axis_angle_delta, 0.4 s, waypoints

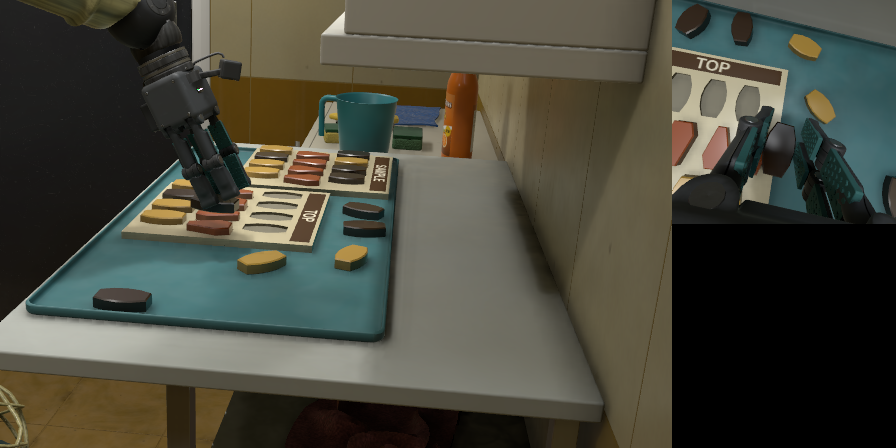R 743 -172 88, 46 1 -89, 2 -100 0, 34. Camera 1108 -1146 390, -20 92 -32, 97 23 5

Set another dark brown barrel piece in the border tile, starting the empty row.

position: 1.9 15.7 -0.5; rotation: -0.03 0.28 0.96 5.2; gripper: 2.5
